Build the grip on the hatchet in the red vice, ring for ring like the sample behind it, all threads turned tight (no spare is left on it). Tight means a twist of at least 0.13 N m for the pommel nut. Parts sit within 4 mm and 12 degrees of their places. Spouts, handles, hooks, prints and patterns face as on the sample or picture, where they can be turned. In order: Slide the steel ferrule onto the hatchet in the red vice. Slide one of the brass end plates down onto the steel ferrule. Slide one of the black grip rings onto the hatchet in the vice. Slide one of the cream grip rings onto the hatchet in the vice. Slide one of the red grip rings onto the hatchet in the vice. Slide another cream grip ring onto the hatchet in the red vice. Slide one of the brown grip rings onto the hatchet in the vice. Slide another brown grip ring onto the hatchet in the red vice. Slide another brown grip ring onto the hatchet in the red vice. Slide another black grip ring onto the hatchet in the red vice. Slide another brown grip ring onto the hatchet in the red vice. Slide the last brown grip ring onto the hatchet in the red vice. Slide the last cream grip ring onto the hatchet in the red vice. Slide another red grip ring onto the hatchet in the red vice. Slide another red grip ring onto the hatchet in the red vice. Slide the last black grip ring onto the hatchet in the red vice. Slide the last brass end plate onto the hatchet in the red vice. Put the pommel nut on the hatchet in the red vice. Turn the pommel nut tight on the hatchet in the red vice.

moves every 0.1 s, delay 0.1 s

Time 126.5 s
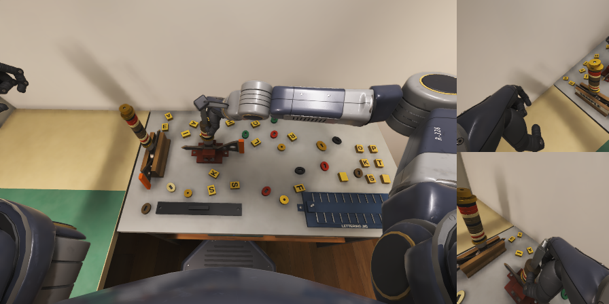C560 R485620340463592488468499595013t518527607i518565608m506545563r490543556l478542551e590565307 L380584330509600499480500402026t516481607i516425608m506456574r490460566l479461559e379580247 E501560

R523498507t498496500i499503500
R535491511500500499500t498495500i499505500e525486486
R544487512500500498500t499494500i499508500m500499505r500500503l500500503e529479482
R549491513501499497500m500499506r500499504l500499503e530484478
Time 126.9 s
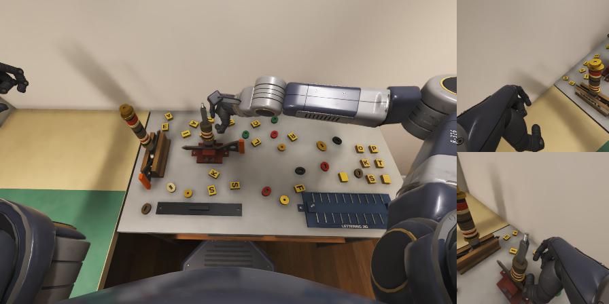C560 R494619343464592488468500595019t517523607i517568608m506545563r490543556l478542551e598562303 L380584330509600498480500402026t516481607i516425608m506456574r490460566l479461559e379580247 E501560

R551497513501499497500i499504499m500500506r500498507l501498506e529488476
R552500514501499497500m500500506r500499504l500499504e526491476
R552501513501499497500m500500505r500501503l500500503e524496475
R552503510501499497500t500501500m500499504r500500502l500500502e522500474
